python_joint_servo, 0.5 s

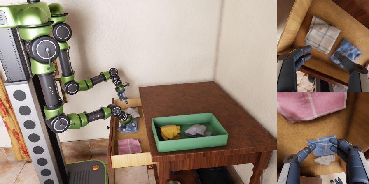R joints -30 -8 92 -14 -41 -121, 435 20 683, 4 43 -90, -98 20 5, 36, tips 0 -27 146, 12 26 146, -12 26 146. L joints 26 -7 104 45 -92 84, 447 298 756, 19 -2 -98, 33 -94 8, 60, tips 0 39 145, 12 -38 147, -12 -38 147. Torso joints 601. Base. Camera 363 -1187 1542, 12 89 -43, 99 -16 -5
right.servo_j([-0.525, -0.147, 1.599, -0.246, -0.718, -2.118])
right.gripper.move(0.036)
right.move_thumb(0.000, -0.027, 0.146)
right.move_index(0.012, 0.026, 0.146)
right.move_middle(-0.012, 0.026, 0.146)
left.servo_j([0.454, -0.127, 1.822, 0.791, -1.607, 1.463])
left.gripper.move(0.060)
left.move_thumb(0.000, 0.039, 0.145)
left.move_index(0.012, -0.038, 0.147)
left.move_middle(-0.012, -0.038, 0.147)
torso.move(0.601)
base.move(0.000, 0.000, 0.000)

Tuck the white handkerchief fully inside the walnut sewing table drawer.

left.servo_j([0.473, -0.150, 1.805, 0.796, -1.396, 1.683])
left.move_thumb(0.000, 0.039, 0.146)
